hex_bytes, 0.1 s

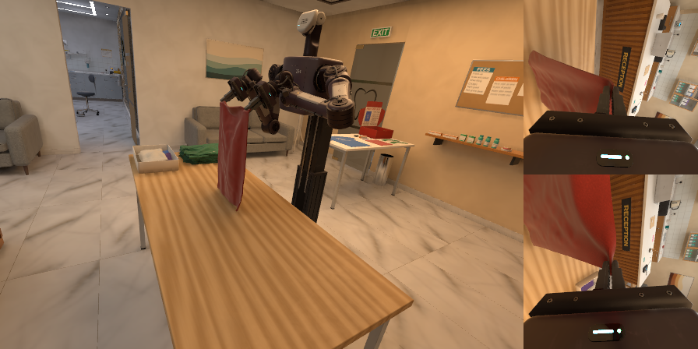R -177 133 1295, -67 61 -41, -52 -79 -32, 4. L -42 133 1078, -67 62 -41, -52 -79 -33, 4. Base. Camera 1423, 4 36 93, 99 -11 0

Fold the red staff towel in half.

800800800800800800FD8800800800800800800FDA800800800
